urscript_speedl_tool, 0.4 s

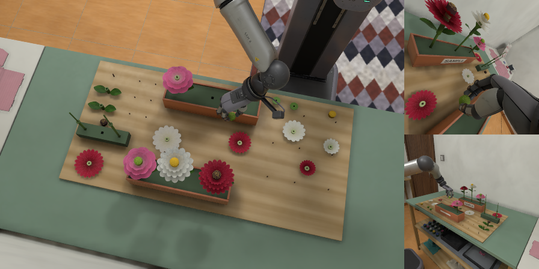R 69 936 377, 0 100 0, -98 0 -19, 16, tips 13 23 105, 21 51 106, 5 51 105, -9 35 49. Base. Camera 1859, -1 95 32, 100 1 0

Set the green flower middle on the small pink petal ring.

speedl(in_tool([-0.147, 0.145, -0.101, -0.01, -0.01, 0.33]), a=5)
rq_move(252)
set_thumb([-0.002, 0.000, -0.001])
set_index([0.000, 0.000, 0.000])
set_middle([0.000, 0.000, 0.000])
set_ring([0.000, 0.000, 0.000])
set_base([0.000, 0.000, 0.000])
